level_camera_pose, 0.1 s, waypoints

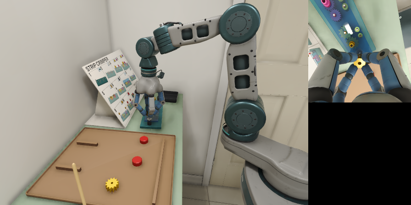R -21 355 640, 0 100 0, 21 0 -98, 21, tips 0 -20 157, 20 0 157, 0 20 157, -20 0 156. Base. Camera 1232, 0 44 90, 100 0 0
R495589410500600500521500402021t500500500i500500500m500500500r500500500 B500500500

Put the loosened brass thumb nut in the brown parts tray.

R494584409500600500520500402006t500507497i487500494m500487494r510500495 B501500500
